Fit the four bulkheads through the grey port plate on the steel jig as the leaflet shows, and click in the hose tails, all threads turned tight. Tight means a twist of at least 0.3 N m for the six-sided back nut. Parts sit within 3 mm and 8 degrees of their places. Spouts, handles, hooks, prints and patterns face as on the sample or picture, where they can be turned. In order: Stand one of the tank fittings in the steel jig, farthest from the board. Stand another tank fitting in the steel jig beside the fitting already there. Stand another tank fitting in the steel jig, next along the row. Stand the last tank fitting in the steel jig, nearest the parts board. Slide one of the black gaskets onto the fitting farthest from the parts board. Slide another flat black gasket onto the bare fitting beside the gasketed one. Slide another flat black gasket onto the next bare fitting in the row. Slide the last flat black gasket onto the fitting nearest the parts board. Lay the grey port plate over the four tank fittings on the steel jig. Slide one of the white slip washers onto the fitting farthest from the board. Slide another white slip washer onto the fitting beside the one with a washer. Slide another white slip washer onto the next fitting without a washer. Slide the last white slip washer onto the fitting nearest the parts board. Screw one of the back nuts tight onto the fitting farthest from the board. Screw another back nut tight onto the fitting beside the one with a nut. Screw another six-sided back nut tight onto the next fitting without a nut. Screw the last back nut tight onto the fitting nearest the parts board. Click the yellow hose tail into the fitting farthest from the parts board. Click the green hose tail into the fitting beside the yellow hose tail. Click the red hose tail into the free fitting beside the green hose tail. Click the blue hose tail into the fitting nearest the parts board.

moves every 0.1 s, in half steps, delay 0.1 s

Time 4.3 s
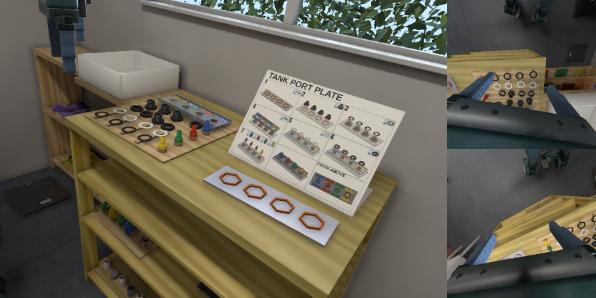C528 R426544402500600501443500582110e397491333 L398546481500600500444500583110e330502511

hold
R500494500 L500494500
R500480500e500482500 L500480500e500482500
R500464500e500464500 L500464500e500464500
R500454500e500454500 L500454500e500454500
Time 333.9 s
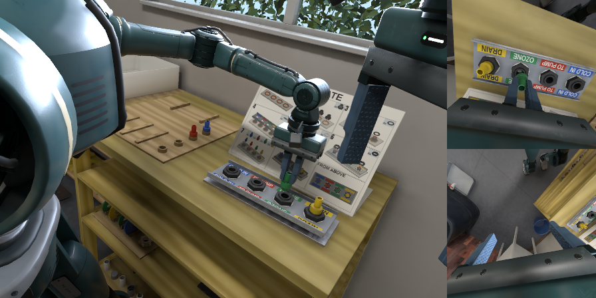C528 R535533300500600501479499598110e482480247 L552600407500600500420500560015e492537453

hold
hold
L501502502
L499506503
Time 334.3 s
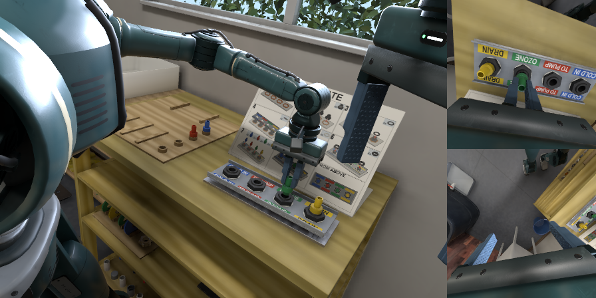C528 R535533300500600501479500598110e482480247 L552601407500600500420500560015e492538452

L499510503
L499512503
L499512503
L500512500
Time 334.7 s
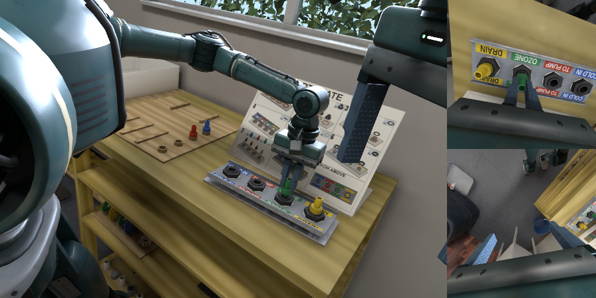C528 R535533300500600501479500598110e482480247 L552603407500600500420500560015e492539452

L500512500
L500516500
L500520500
L500524500
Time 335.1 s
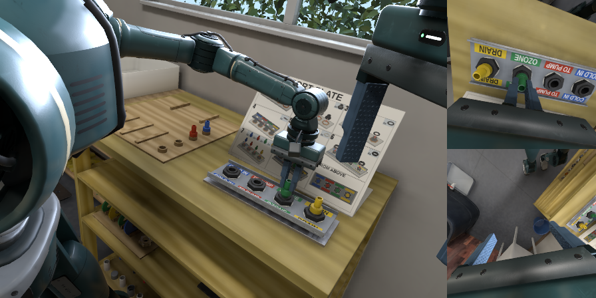C528 R535533300500600501479499598110e482480247 L552604407500600500420500560015e492539452

L501526502
L501530502
L501534502
L501538502
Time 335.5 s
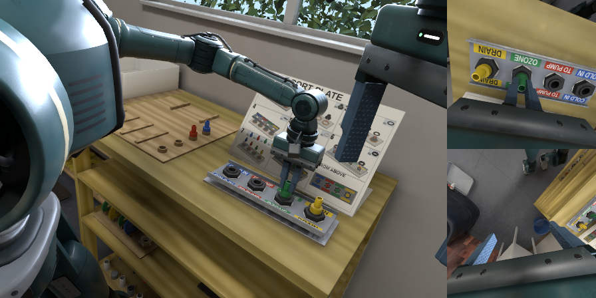C528 R534533300500600501479499598110e482480247 L552605407501600500420500560015e492540452

L499542503
L499546503
L499550503
L501552502
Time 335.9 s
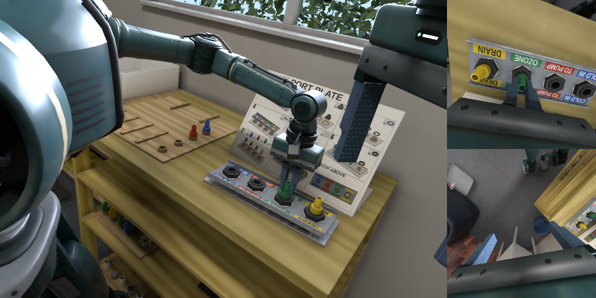C528 R534533300501600501479499598110e482480247 L552606407501600500420501560015e492540452

L501552502
L503504501
R510504502
hold
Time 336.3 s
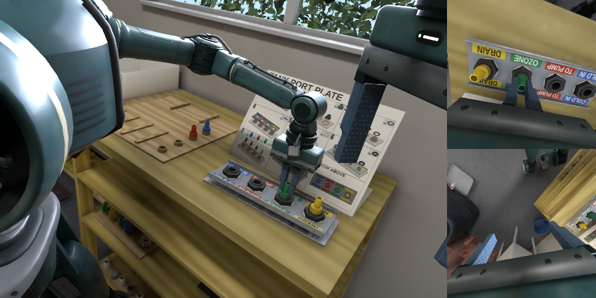C528 R535533300500600501479499598110e482480247 L552606407500600500420500560015e492541452

hold
hold
hold
L501500502
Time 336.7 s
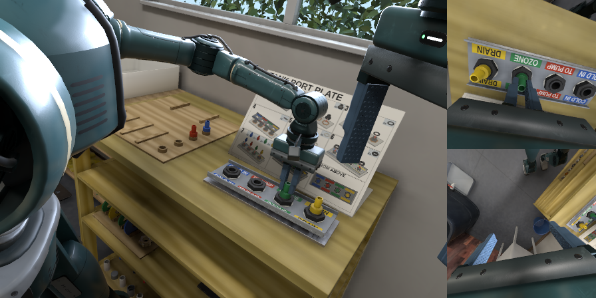C528 R535533300500600501479499598110e482480247 L552606407500600501420500560015e492541452

L501496502
hold
hold
L500496500
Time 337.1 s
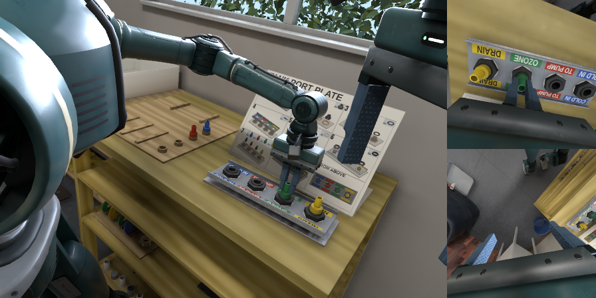C528 R535533300500600501479500598110e482480247 L552606407500600500420500560015e492541452

hold
hold
L500500500
L500500500500500500512
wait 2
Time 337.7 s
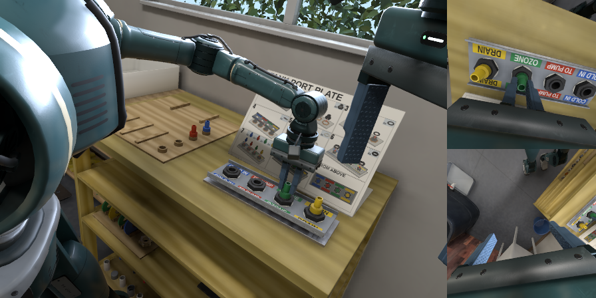C528 R535533300500600501479499598110e482480247 L552606407500600500420500560023e492541452

L498502501
L498498501
L500474500
L497448503
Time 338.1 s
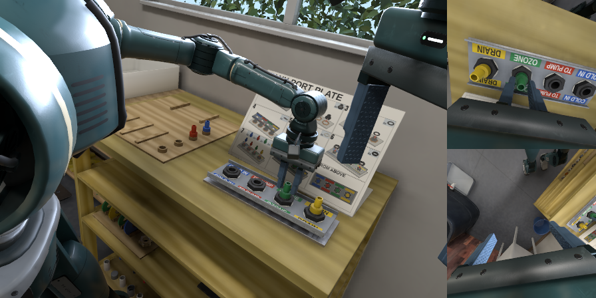C528 R535533300500600501479500598110e482480247 L552605408500600500420500560027e492541452

L478446529
L453464559501500502503
L438486583e438484574
L432502590
